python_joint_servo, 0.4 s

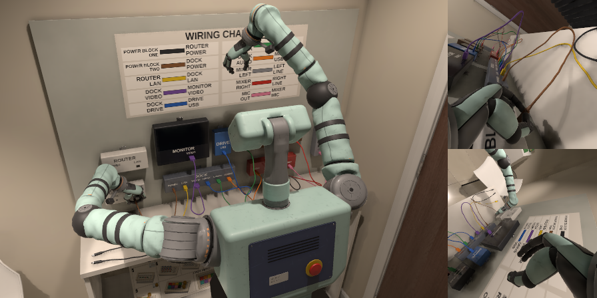R joints 141 43 -63 49 143 -121 2, 525 -80 620, 45 -30 -84, 28 94 -19, 31, tips 13 17 105, 17 61 105, 4 61 105. L joints 65 64 -56 67 138 -72 -69, 610 316 87, 28 1 -96, -5 100 0, 0, tips 16 -29 90, 16 -46 91, 5 -38 52. Torso joints 207. Base. Camera -511 346 921, 82 -30 -48, -34 -94 1
right.servo_j([2.454, 0.743, -1.098, 0.850, 2.489, -2.115, 0.036])
right.gripper.move(0.031)
right.move_thumb(0.013, 0.017, 0.105)
right.move_index(0.017, 0.061, 0.105)
right.move_middle(0.004, 0.061, 0.105)
left.servo_j([1.142, 1.124, -0.974, 1.169, 2.406, -1.261, -1.197])
left.gripper.move(0.000)
left.move_thumb(0.016, -0.029, 0.090)
left.move_index(0.016, -0.046, 0.091)
left.move_middle(0.005, -0.038, 0.052)
torso.move(0.207)
base.move(0.000, 0.000, 0.000)

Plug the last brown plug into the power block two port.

right.move_thumb(0.013, 0.017, 0.104)
right.move_index(0.018, 0.061, 0.106)
left.servo_j([1.142, 1.117, -0.975, 1.167, 2.400, -1.256, -1.197])
left.move_thumb(0.017, -0.037, 0.087)
left.move_index(0.018, -0.038, 0.086)
left.move_middle(0.005, -0.038, 0.053)
